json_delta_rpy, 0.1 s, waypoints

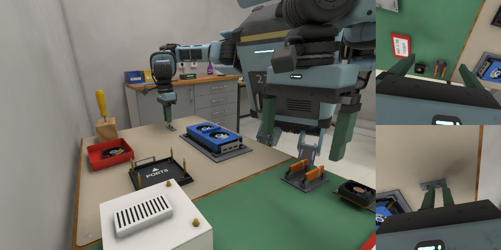R 398 -370 41, 0 0 -100, -34 -94 0, 19. L 571 173 137, 0 0 -100, -35 -94 0, 110. Base. Camera 912 239 274, -69 -65 -32, -67 74 -6

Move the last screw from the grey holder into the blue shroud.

{"right": {"position": {"x": 0.0, "y": 0.0, "z": -6.0}, "rotation": {"roll": -0.2, "pitch": 0.3, "yaw": -0.2}}, "left": {"position": {"x": -0.2, "y": -0.4, "z": -0.3}, "rotation": {"roll": -0.1, "pitch": -0.1, "yaw": -0.6}}, "base": {"forward": -0.3, "left": 0.1, "turn_left": 0.0}}
